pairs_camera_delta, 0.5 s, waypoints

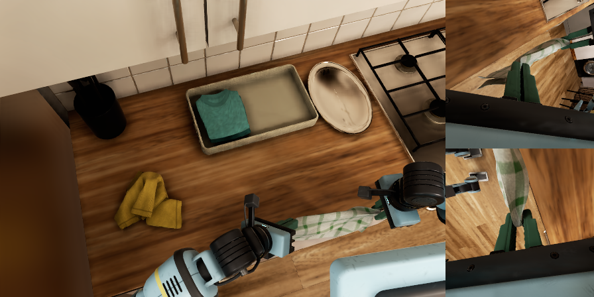R 387 158 857, -1 43 90, -14 -89 42, 12. L 161 178 813, 68 -10 72, 73 14 -67, 2. Base. Camera 1944, 1 -42 -91

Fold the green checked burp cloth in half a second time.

R: position x=-43 y=+22 z=+15 rotation rx=+0.0 ry=-2.2 rz=-5.3 grip=-5 | L: position x=-36 y=+44 z=+5 rotation rx=-6.3 ry=-1.5 rz=-7.9 grip=-2 | base forward=+0 left=+0 turn_left=+0.0
